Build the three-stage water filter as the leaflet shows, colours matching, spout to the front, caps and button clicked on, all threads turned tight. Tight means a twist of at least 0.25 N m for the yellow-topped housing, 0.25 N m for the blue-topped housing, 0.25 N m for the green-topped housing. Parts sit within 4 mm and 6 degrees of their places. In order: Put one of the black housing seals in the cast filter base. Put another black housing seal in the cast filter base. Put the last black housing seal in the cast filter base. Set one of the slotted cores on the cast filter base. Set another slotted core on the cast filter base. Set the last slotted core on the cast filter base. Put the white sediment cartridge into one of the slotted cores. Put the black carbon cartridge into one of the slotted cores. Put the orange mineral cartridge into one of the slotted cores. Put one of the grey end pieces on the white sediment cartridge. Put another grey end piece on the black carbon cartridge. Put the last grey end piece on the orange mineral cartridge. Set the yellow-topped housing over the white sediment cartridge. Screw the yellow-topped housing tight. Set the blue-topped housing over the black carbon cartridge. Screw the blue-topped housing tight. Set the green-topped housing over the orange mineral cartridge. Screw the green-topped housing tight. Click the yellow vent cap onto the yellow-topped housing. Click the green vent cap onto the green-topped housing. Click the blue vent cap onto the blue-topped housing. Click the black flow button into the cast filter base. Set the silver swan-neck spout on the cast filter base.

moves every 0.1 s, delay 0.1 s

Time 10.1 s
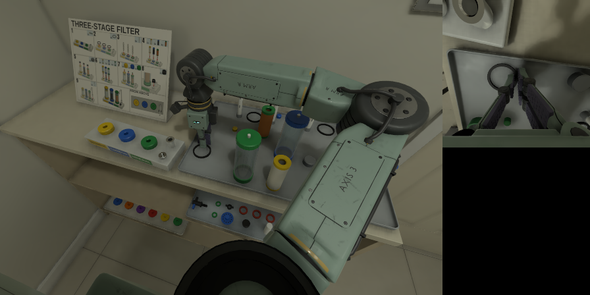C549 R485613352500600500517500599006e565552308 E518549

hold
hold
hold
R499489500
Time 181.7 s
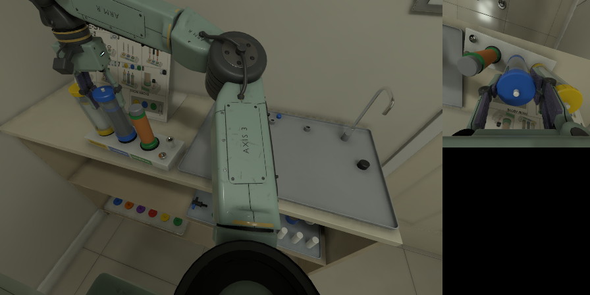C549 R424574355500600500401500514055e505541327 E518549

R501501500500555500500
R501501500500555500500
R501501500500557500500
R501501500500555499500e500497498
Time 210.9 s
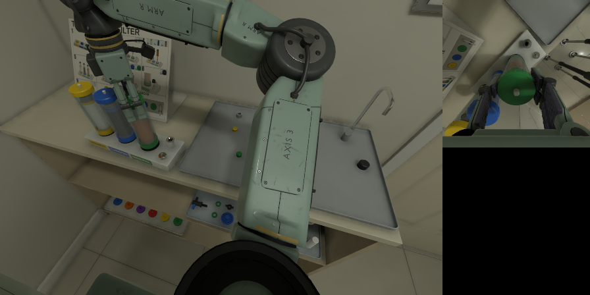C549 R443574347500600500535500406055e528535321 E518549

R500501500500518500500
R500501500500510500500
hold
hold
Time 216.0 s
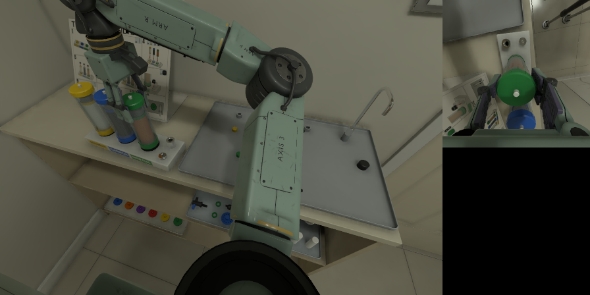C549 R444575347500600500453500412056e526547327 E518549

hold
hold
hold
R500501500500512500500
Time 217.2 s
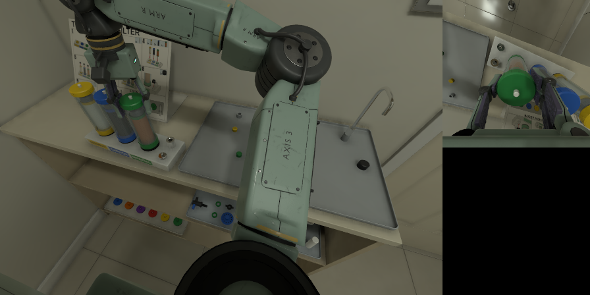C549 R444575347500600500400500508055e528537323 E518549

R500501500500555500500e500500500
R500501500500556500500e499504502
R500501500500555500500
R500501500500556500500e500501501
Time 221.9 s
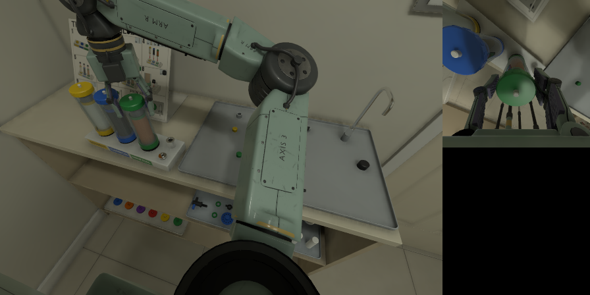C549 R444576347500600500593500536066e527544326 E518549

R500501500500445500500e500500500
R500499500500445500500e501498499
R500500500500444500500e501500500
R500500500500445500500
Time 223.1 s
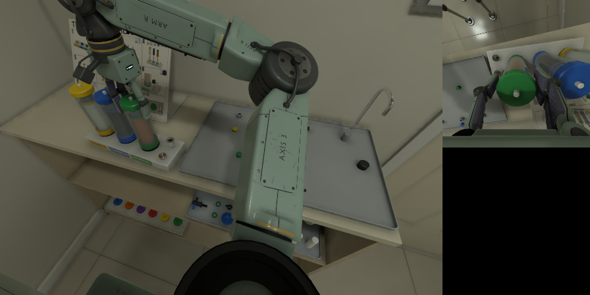C549 R444576347500600500408500540066e527544326 E518549

R500500500500444500500e500500500
R500499500500444500500e500500500
R500500500500444500500e500500500
R500500500500446500500
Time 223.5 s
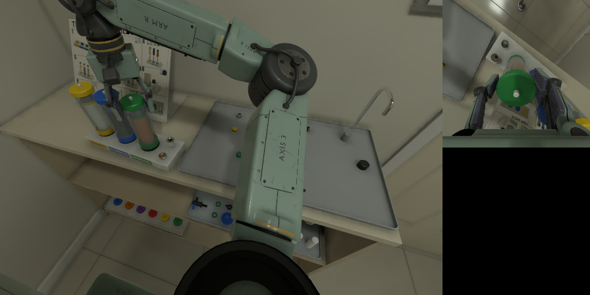C549 R444576347500600500407500463066e526545326 E518549

R500500500500451500500
R500500500500460500500
R500501501500475500500
R500500500500489500500
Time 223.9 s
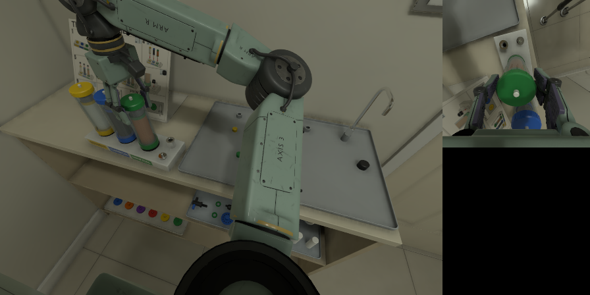C549 R444576347500600500447500415066e526548328 E518549

R500500500
R500500500500500500481
hold
hold
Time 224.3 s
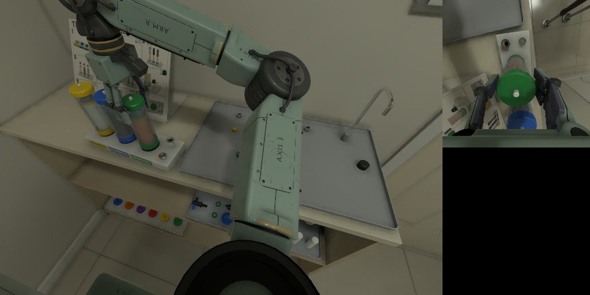C549 R444576347500600500451500413064e525548328 E518549

hold
hold
hold
hold
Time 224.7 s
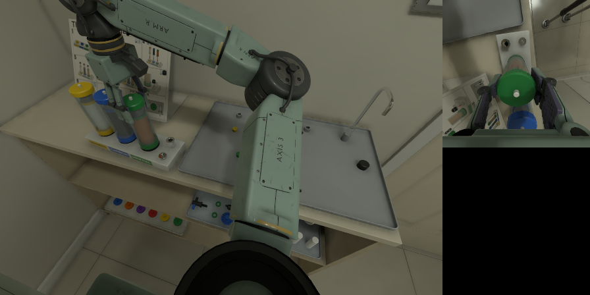C549 R444576347500600500451500413055e525548328 E518549

hold
R500500500500512500500
R500500500500525500500
R500500500500537500500
R500500500500544500500e504484493
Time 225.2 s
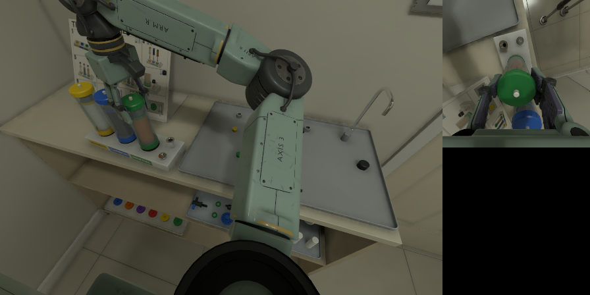C549 R444576347500600500437500422055e526547327 E518549

R500500500500551500500
R500500500500554500500
R500500500500556500500
R500500500500554500500
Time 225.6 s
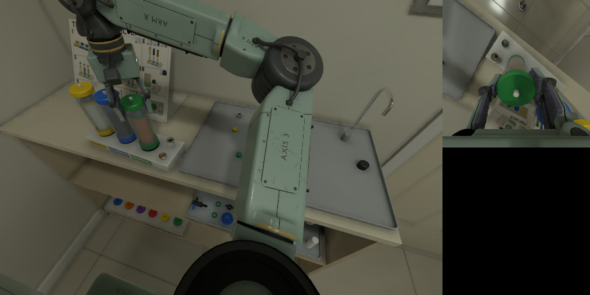C549 R444576347500600500405500470055e527541324 E518549

R500500500500554500500
R500500500500556500500e500493496
R500500500500556500500e500498499
R500500500500555500500e500503501
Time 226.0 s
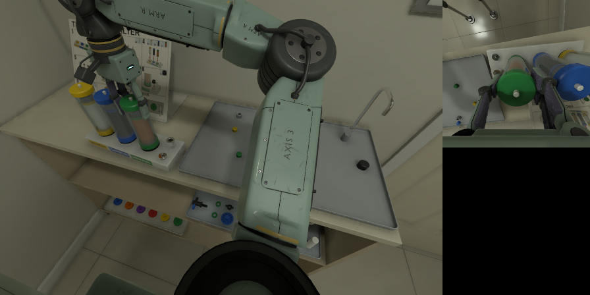C549 R444576347500600500416500554055e528535322 E518549

R501500500500555500500e500500500
R501500500500555500500e500502501
R501500500500556500500e500499500
R501500500500556500500e500502501
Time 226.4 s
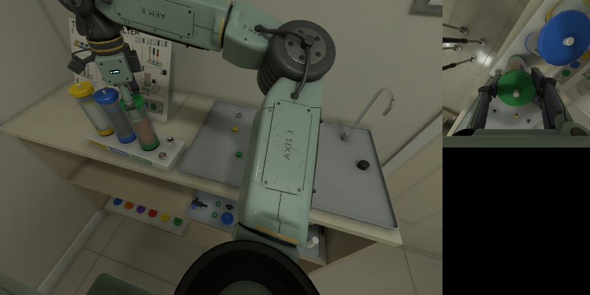C549 R444576347500600500477500597055e528535322 E518549

R501500500500555500500e500499500
R501500500500555500500e500501501
R501500500500556500500e500498499
R501500500500555500500e500502501
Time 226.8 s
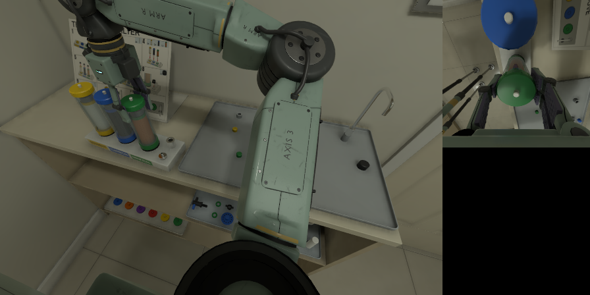C549 R444576347500600500545500589055e528536322 E518549

R501500499500555500500e500500500
R501500499500555500500e500502501
R501500499500555500500e500499499
R501500499500556500500e500502501
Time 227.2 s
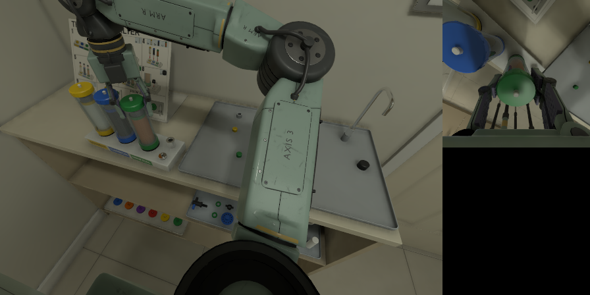C549 R444576347500600500597500523055e528536322 E518549

R500500499500556500500e500499500
R500500499500554500500e500502501
R500500499500555500500
R500500499500555500500e500501500
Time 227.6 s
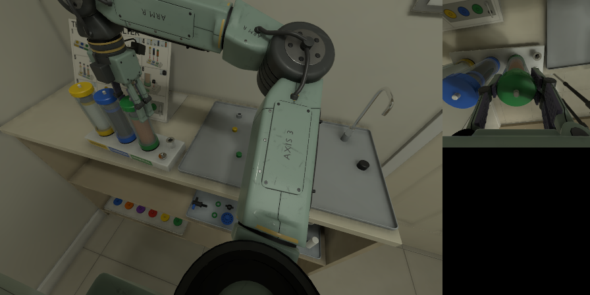C549 R444576347500600500585500448055e528536322 E518549

R500500499500548500500
R500500499500539500500e501498499
R500500499500527500500
R500500500500519500500
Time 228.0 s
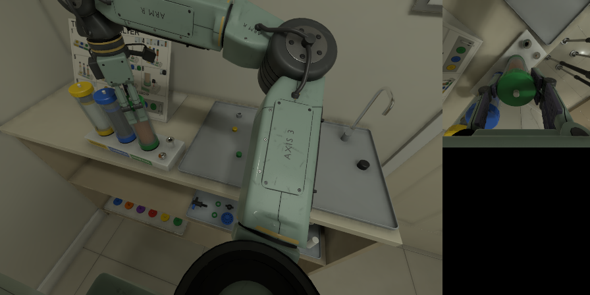C549 R444576347500600500534500406055e528534321 E518549

R500500500500510500500
hold
hold
R500500499500500500511
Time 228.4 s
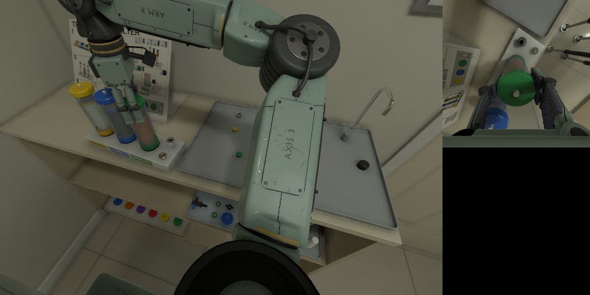C549 R444576347500600500517500401055e528533320 E518549

hold
R500500500
hold
R500500500500498500500
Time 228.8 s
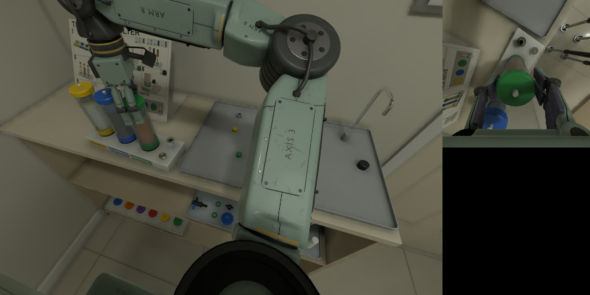C549 R444576347500600500517500401066e528533320 E518549

R500500500500486500500
R500500500500473500500
R500500500500461500500
R500500500500454500500
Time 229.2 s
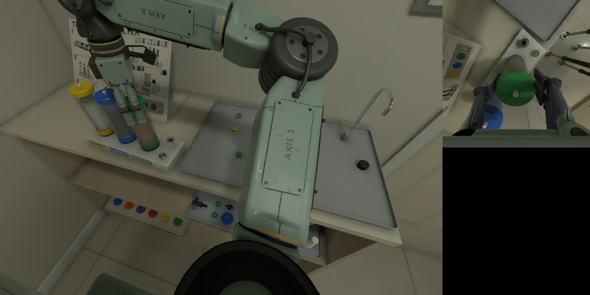C549 R444576347500600500535500406066e528535321 E518549

R500501500500450500500e497519510
R500501500500449500500
R499501500500450500500
R500500500500450500500
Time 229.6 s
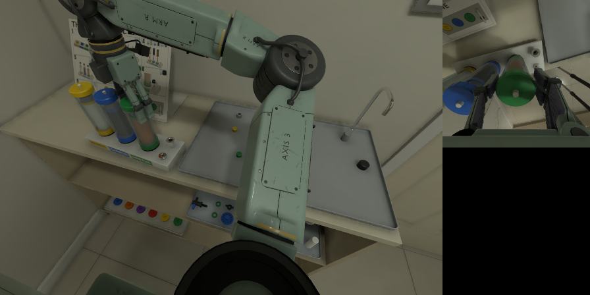C549 R444576347500600500586500449066e528542325 E518549

R500499500500450500500e499502501
R500500500500450500500
R500500500500449500500e500498499
R500501500500449500500e500498499
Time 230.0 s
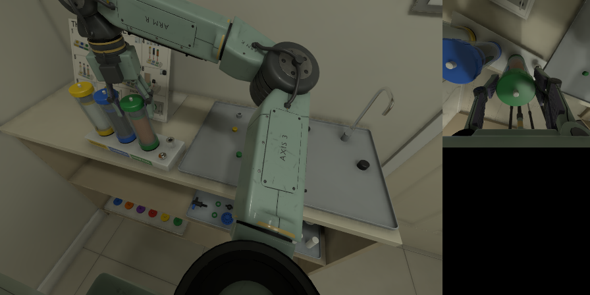C549 R444576347500600500598500518066e527544326 E518549

R500500500500448500500
R500500500500450500500e500499500
R500500500500450500500
R500499500500451500500e499502501
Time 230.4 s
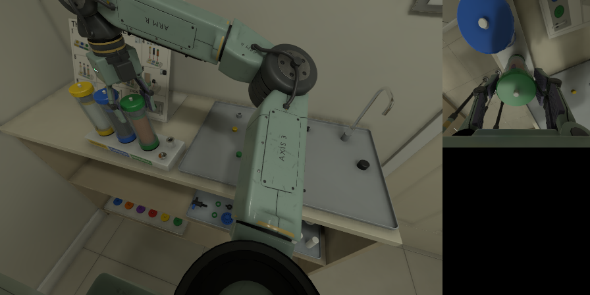C549 R444577347500600500562500579066e527545326 E518549

R500500500500455500500e500497499
R500500500500463500500
R500500499500479500500
R500501500500492500500
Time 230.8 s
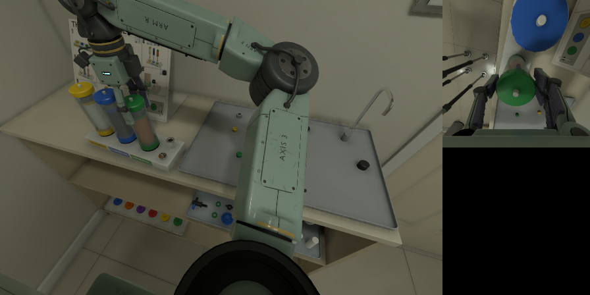C549 R444577347500600500504500600066e527544326 E518549

hold
R500499500500500500481
hold
hold
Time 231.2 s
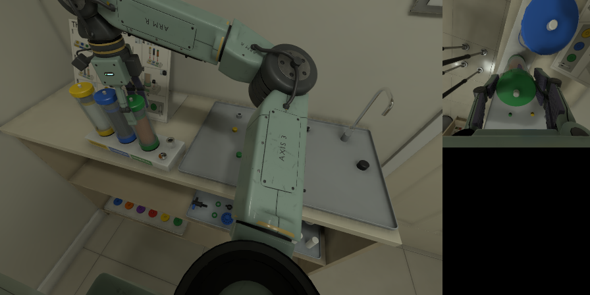C549 R444577347500600500497500600066e527545326 E518549

hold
hold
hold
hold
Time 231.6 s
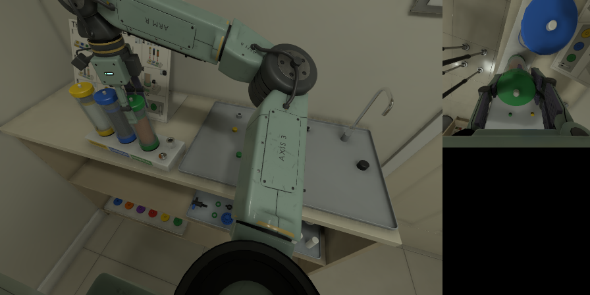C549 R444577347500600500497500600055e527545326 E518549

hold
R500500500500512500500
R500501500500525500500
R500501500500538500500
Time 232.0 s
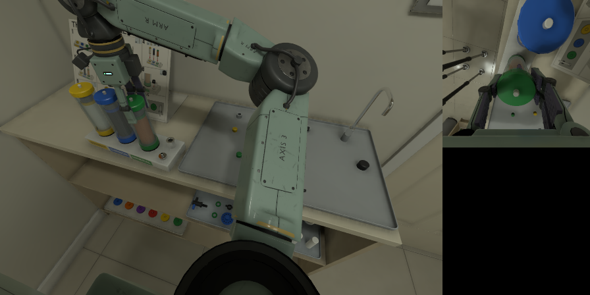C549 R444577347500600500507500600055e527545326 E518549

R500501500500545500500
R500501500500547500500
R500501500500548500500
R500501500500548500500e502488493
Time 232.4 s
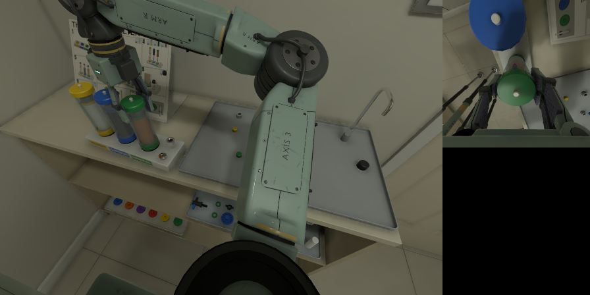C549 R444577347500600500564500577055e528539324 E518549

R500501500500547500500e501497498
R500501500500547500500
R500501500500548500500e500502501
R500501500500547500500e500501500
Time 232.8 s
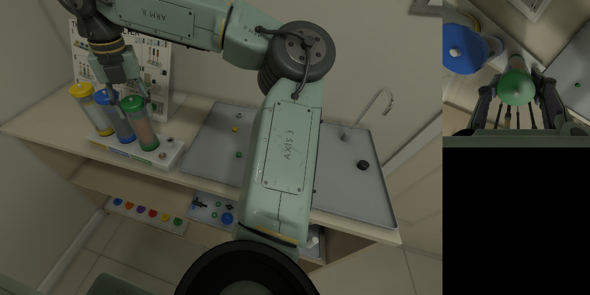C549 R444577347500600500598500521055e528535322 E518549

R500501500500548500500e500504502
R501501500500546500500e500501501
R501501500500546500500e501498499
R501501500500540500500e500502501
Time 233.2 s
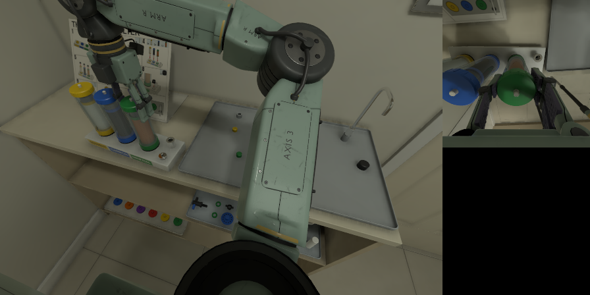C549 R444577347500600500590500457055e528536322 E518549

R501501500500534500500e500504502
R501501500500525500500
R501501500500518500500
R501501500500512500500
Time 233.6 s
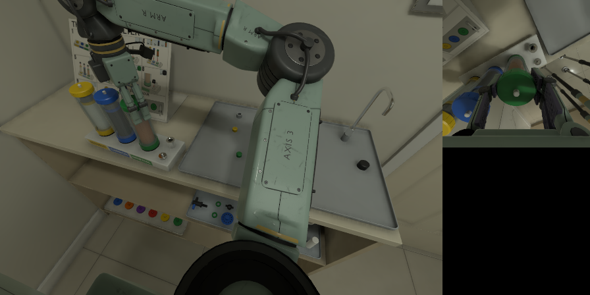C549 R444577347500600500563500422055e528536322 E518549

R501501500500509500500
R501501500500508500500
R501501500500508500500
R501501500500506500500
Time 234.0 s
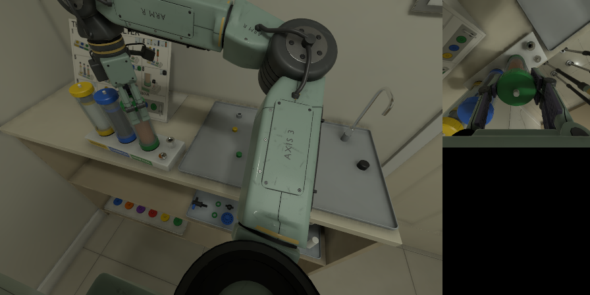C549 R444577347500600500554500416055e528535321 E518549

hold
hold
R501501500500501500500
R501501500500499500500
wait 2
R501500500
R501500500500499500511
hold
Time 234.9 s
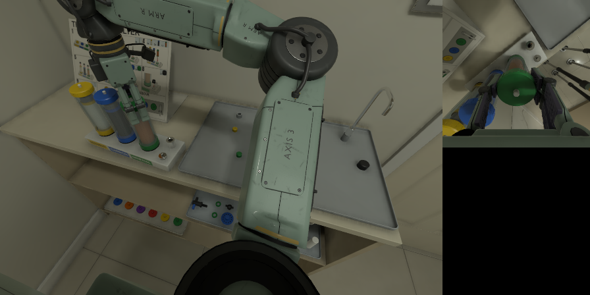C549 R444577347500600500552500414055e528534321 E518549

hold
hold
hold
hold
R500487500
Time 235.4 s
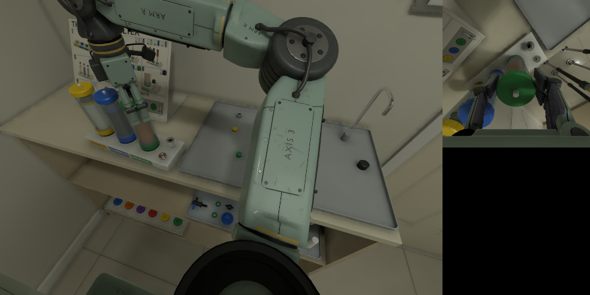C549 R444577347500600500552500415066e528534321 E518549

R500474500
R502462500
R507461502500500500466
R516469506
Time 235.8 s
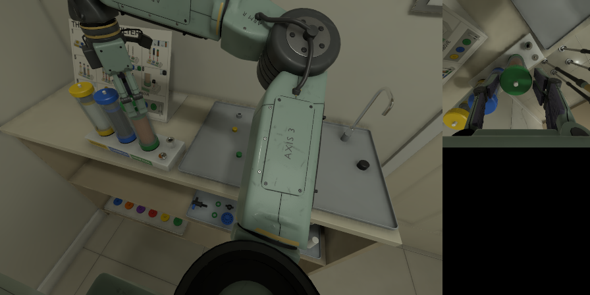C549 R444568347500600500552500415066e527530319 E518549

R527483509e515500495
R539502513
R548517517
R553528518
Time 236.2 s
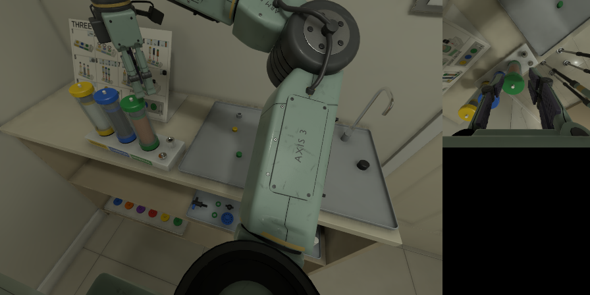C549 R452559350500600501552501415048e532529317 E518549

R554533518
R554535518
R552535518
R552535517
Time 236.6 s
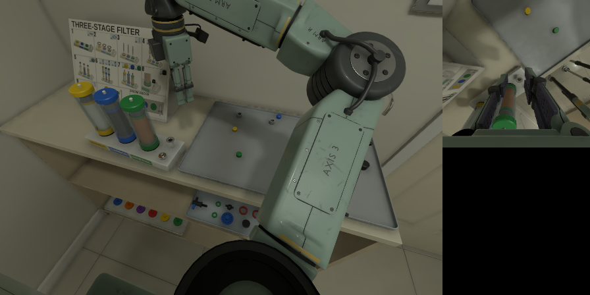C549 R476572358500600500552501415032e550538313 E518549

R552535517e532527488
R552535518
R549535517
R543531514
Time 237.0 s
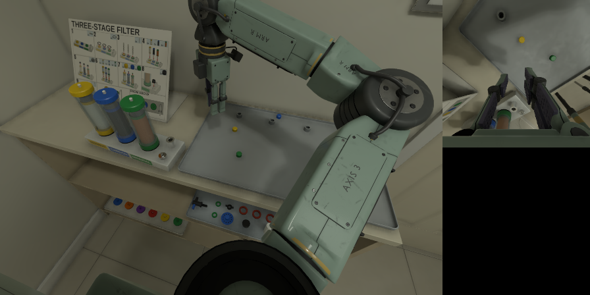C549 R497586365500600500552500415032e563548308 E518549

R534526511
R520523507
R509521503
R502513501
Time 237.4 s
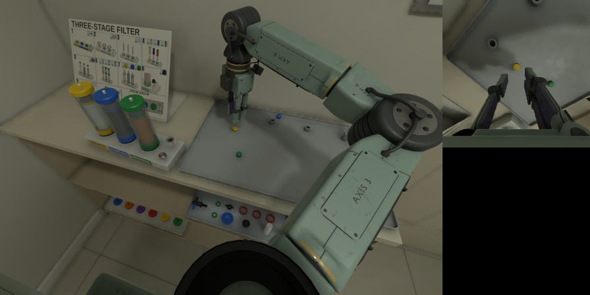C549 R511598370500600500552500415032e570555304 E518549

hold
hold
hold
R500508500
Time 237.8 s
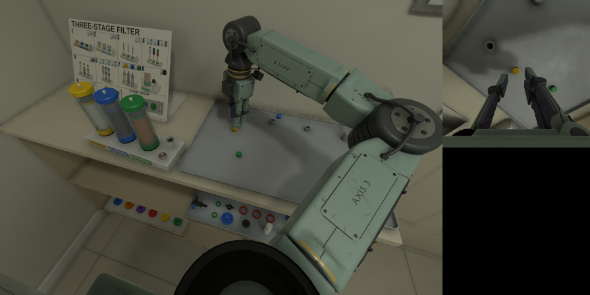C549 R512601370500600500552500415032e571556304 E518549

R500516500
R500522500
R500521500
R500517500
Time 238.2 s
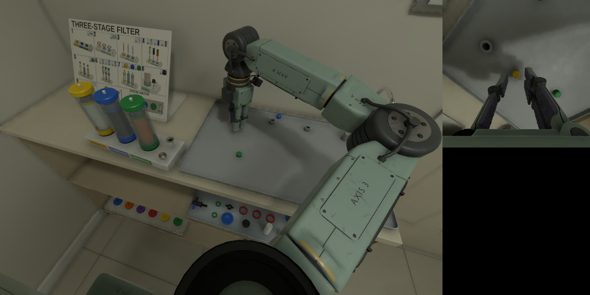C549 R512608370500600500552500415032e572559304 E518549

R500513500
R499507500
hold
R500500500
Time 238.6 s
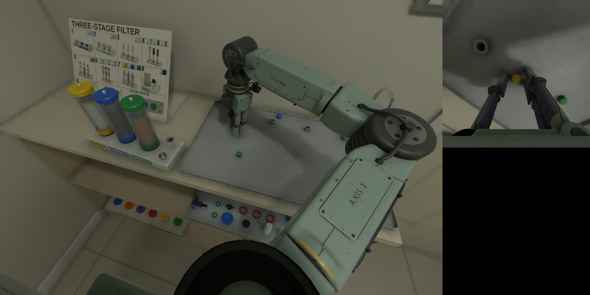C549 R512612370500600500552500415032e572561304 E518549

R500500500500500500476
hold
hold
hold
hold
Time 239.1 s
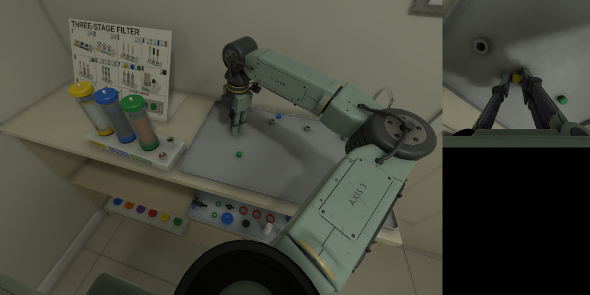C549 R512612370500600500552500415018e572561304 E518549

hold
hold
hold
hold
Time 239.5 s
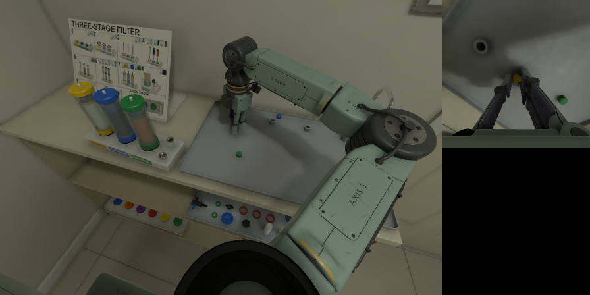C549 R512612370500600500552500415016e572561304 E518549

hold
R498489500
R494478499
R484471499
R472471498
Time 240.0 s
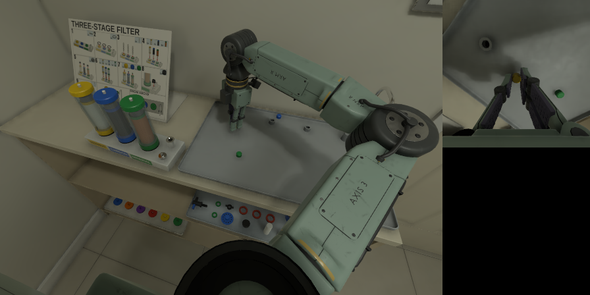C549 R510607370500600501552501415016e571559304 E518549

R457469497e475485520
R447466497
R440464496
R440464496500499500500
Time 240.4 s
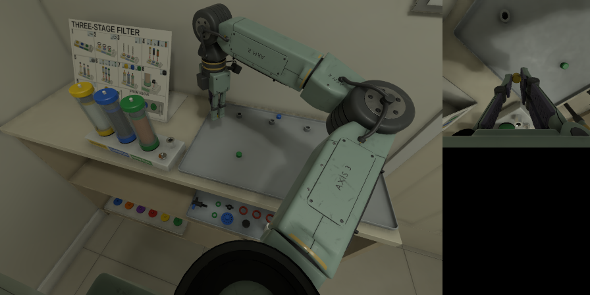C549 R492594369500600500552500415016e562553311 E518549

R439464496
R440465496
R440465496
R441465496
